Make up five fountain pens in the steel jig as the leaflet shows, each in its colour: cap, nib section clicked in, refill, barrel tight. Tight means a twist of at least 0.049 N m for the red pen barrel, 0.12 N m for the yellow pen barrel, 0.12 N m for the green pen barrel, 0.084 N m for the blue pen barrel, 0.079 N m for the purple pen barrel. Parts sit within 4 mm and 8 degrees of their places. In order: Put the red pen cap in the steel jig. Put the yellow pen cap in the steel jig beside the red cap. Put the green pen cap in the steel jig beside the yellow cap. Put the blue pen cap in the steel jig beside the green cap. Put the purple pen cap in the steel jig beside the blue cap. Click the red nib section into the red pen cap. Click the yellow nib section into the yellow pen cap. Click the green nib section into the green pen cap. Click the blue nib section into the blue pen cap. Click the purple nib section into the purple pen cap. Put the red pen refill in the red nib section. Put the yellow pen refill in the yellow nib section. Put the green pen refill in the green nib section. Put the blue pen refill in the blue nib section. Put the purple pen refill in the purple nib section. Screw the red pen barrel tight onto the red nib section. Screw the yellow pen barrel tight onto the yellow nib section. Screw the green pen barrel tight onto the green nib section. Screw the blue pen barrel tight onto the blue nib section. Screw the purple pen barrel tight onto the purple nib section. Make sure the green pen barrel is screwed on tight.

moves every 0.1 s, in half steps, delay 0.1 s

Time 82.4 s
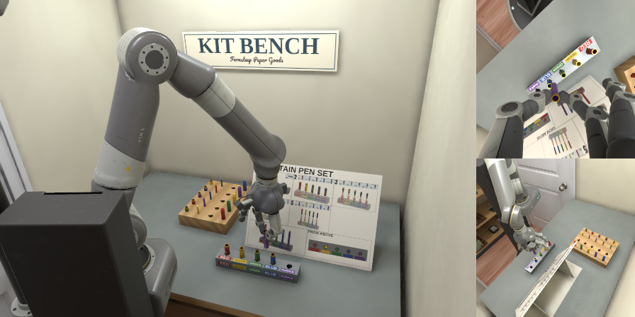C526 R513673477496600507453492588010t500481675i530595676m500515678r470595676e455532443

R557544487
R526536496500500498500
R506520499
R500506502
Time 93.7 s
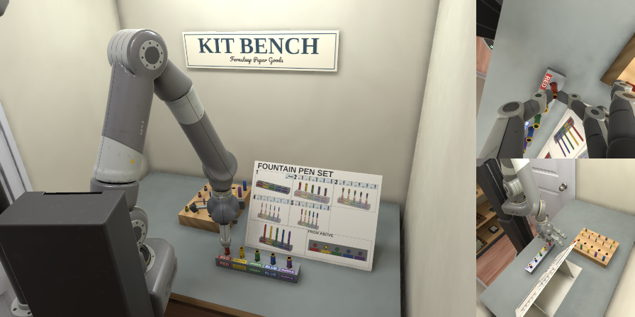C526 R478689492499600506497494600003t500484675i530608670m500511677r470595676e444533457

hold
R500500500t500509497m500486494
R500498500t500499500m500499500
Rt500499500m500501500
Rt500498500m500502500
R500498500t500497499m500503499
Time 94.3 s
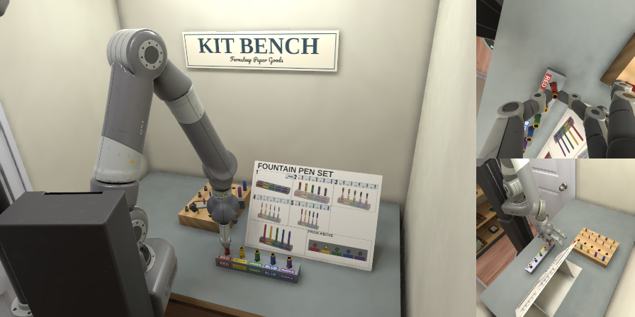C526 R478688492499600506497494600008t500482675i530608670m500513678r470595676e444532457

R500494500t500492500i500505497m500510500r500508496
R500482500t500490500i500509494m500511500r500517491
R498470502t500494501i500511491r500522486
R496462518500506500500i500510492r500518487
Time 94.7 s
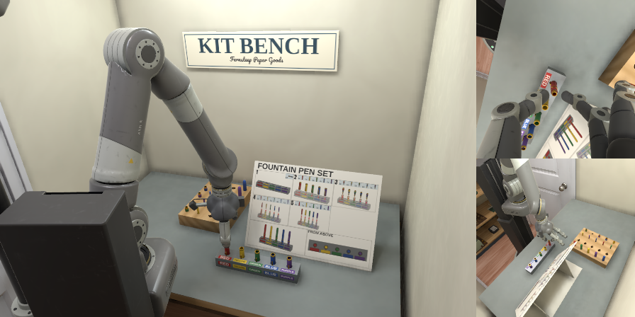C526 R478686492499600506497494600025t500474675i530614666m500523678r470607670e442532455

R494462543500514500500i500508493r500512491
R487476579500526500500i500505495r500508494
R479490610500538500500i500502498
R477500626500546500500i500503497
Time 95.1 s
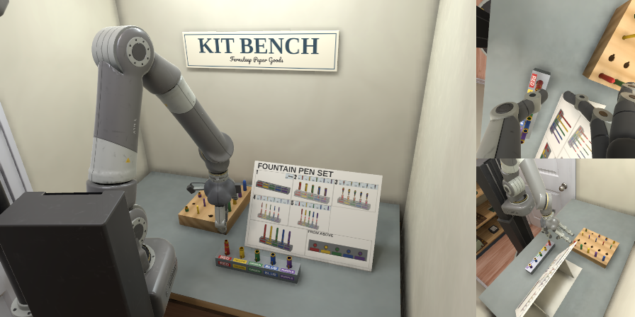C526 R476679505500600506512494599028t500473676i530620661m500525678r470624658e437530455

R475504631500552500500i500503497r500501499
R475506633502556500500i500505496
R475508633502560500500r500502498
R475508633502562498500i500505496e453552586
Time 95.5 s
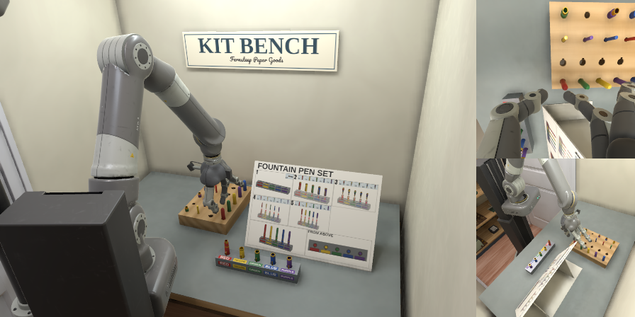C526 R471680534502600505551495586028t500473676i530620661m500525678r470623659e432537472

R475508633502560498500i500504496e449560585
R475506633502560498500i500502498
R477506632502558498500
R477508630504554500500
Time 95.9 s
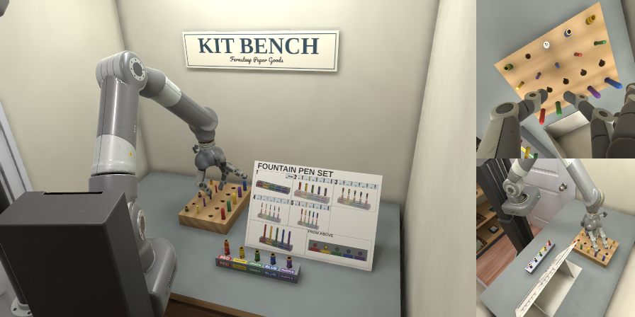C526 R465681563505600502584494553028t500473676i530625657m500525678r470623659e422551491

R477508626504550500500
R480508618502542498500
R483512606502534498500
R488514575502522500500
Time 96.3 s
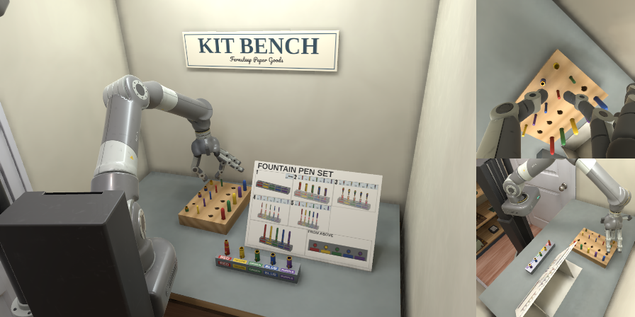C526 R460683590507600500598493520028t500473676i530625657m500525678r470623659e417571507

R496512545504512500500
R502506520504506500500
hold
hold
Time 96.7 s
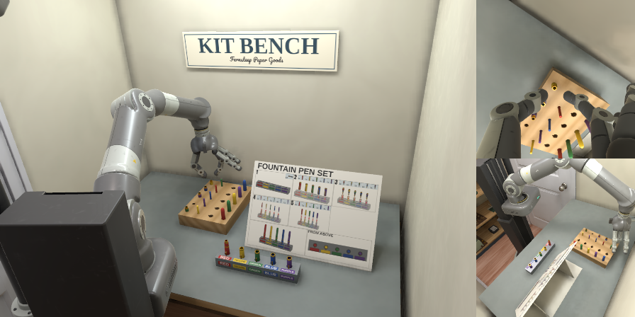C526 R459685599507600500599493511028t500473676i530625657m500525678r470623659e418583513

hold
hold
R500514500t500503500m500497500r500502498
R500528500t500505500m500496500
